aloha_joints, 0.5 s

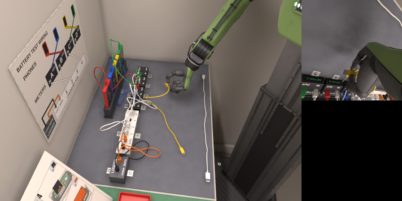R joints -49 34 102 -20 -99, 212 -394 71, 77 -50 -40, -8 54 -84, 4, tips 16 33 107, 19 59 109, 6 45 62, -10 43 55. Torso joints 925. Base. Camera 692 256 824, -36 -59 -73, -85 52 0
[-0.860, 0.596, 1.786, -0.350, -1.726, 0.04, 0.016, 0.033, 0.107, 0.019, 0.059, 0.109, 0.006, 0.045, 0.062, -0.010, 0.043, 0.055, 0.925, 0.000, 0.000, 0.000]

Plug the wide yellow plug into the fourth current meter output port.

[-0.885, 0.565, 1.902, -0.772, -2.088, 0.00, 0.016, 0.040, 0.103, 0.020, 0.051, 0.104, 0.007, 0.044, 0.063, -0.010, 0.043, 0.056, 0.925, 0.000, 0.000, 0.000]
